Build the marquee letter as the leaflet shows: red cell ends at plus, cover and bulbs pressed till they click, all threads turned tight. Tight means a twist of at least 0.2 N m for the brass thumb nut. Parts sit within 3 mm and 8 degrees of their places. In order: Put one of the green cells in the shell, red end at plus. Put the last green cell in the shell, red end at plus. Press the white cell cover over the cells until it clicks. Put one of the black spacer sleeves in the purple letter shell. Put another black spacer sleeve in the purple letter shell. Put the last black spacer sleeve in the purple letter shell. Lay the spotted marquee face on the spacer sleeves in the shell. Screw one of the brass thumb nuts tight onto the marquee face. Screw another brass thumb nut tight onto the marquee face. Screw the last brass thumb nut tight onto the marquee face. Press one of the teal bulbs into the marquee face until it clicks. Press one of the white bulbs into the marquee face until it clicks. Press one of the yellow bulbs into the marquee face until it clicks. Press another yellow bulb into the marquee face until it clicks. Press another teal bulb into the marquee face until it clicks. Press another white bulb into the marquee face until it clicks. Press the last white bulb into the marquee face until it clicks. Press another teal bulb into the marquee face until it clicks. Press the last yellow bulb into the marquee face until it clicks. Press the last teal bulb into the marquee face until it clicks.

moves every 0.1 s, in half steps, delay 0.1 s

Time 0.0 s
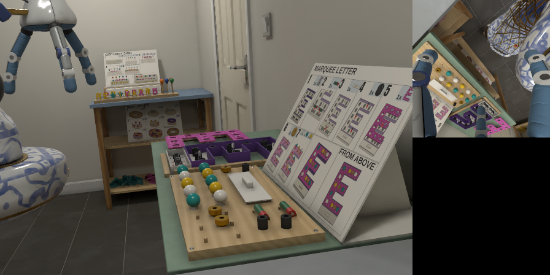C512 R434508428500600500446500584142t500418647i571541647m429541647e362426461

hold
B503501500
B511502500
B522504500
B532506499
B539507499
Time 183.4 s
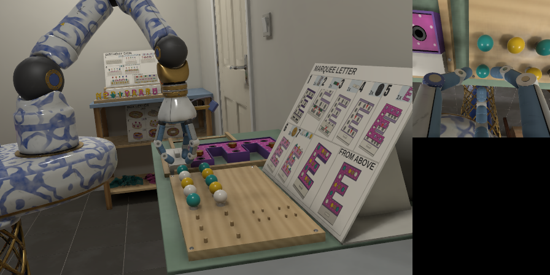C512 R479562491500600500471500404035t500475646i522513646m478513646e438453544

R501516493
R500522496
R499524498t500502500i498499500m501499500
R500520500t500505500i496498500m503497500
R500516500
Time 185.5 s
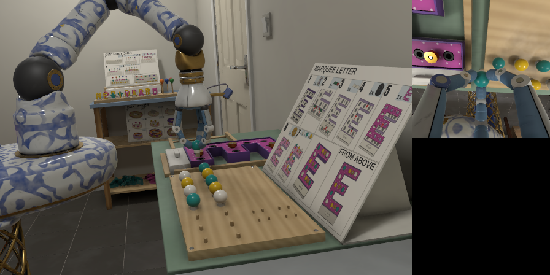C512 R491556504500600499471499404019t500484645i515509646m484509645e435455549

R582502595e518542525
R582500595e521540518
R582500595502500499500e525544514
R582500595e531544508
R583500594e538546503
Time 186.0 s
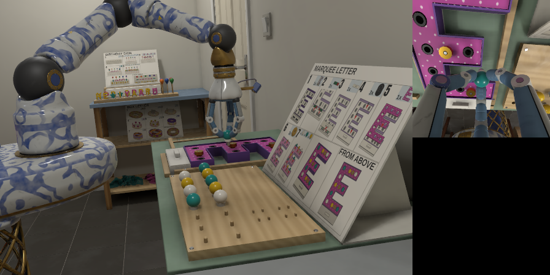C512 R512556528499600499471499404019t500484645i515509646m484509645e439467556

R583500594e544546497
R581504593e550552492
R576508589e553554485
R566516574
R553520558
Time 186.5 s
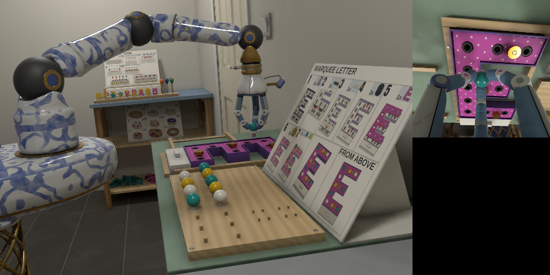C512 R533557553499600499471498404019t500484645i515509646m484509645e452481555

R535516536
R519512519
R508506507
hold
hold
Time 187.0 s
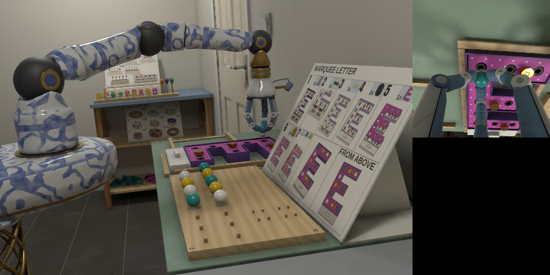C512 R539560560500600500471499404019t500484645i515509646m484509645e459488551

hold
R501504502
R501508502
R501514502
R500516500
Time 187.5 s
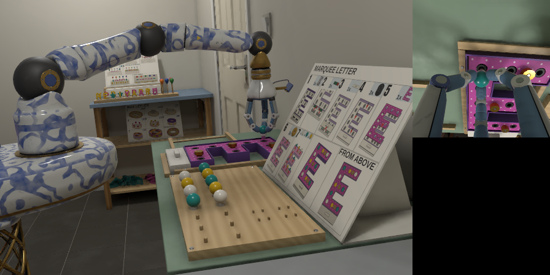C512 R539561560500600500471500404019t500484645i515509646m484509645e459489551

R500520500
R500520500
R500520500
R500518500
R500518500
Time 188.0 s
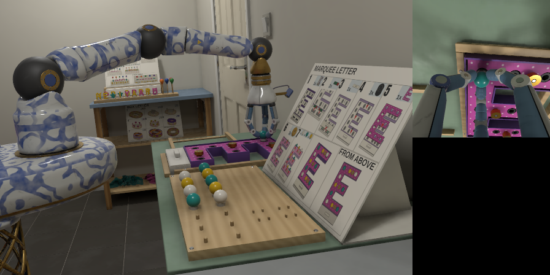C512 R539565560500600500471500404019t500484645i515509646m484509645e459491551

Ri481489489m519489489
Rt500515492i480488488m520489488
hold
R500514500t500512494i484491491m516491492
R500508500t500504499i494497498m506497498
R500500500t500499500i501500500m500500501
R500500500t500499500i501501500m499501500
R500500500t500498500i501501500m499501500
